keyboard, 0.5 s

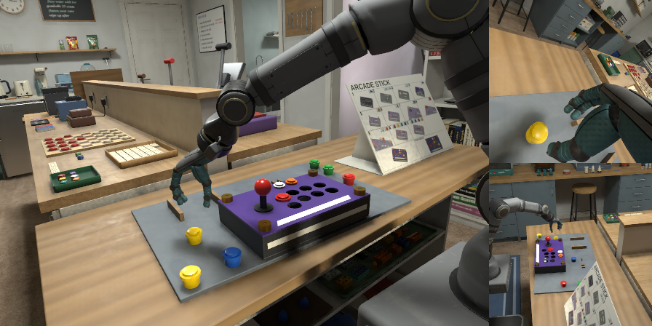R -117 256 561, 0 100 -1, -90 1 43, 44, tips 13 11 104, 20 67 105, 5 68 105. Base. Camera 358, -2 31 95, 100 6 0

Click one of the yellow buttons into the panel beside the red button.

> a1 f11 s1 x1
